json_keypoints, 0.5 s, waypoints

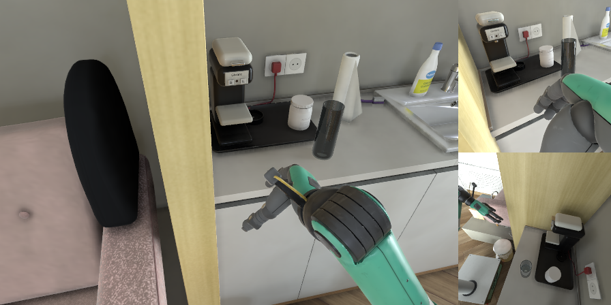R 359 -330 182, 44 -42 -80, -70 -71 -1, 102, tips 21 -3 153, 30 119 155, 6 119 155. Camera 534 54 656, -20 -75 -63, -96 27 -1
{"arm": {"points": [306.9, -279.5, 277.3, 402.0, -286.8, 182.4, 316.2, -373.4, 181.3], "thumb": [21.2, -3.2, 153.4], "index": [29.9, 119.2, 154.6], "middle": [5.8, 119.1, 154.5]}}

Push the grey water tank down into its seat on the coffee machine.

{"arm": {"points": [173.5, -383.1, 297.2, 263.8, -419.9, 204.5, 157.1, -478.3, 203.6], "thumb": [21.5, -2.9, 153.3], "index": [29.8, 119.4, 154.6], "middle": [5.8, 119.3, 154.5]}}
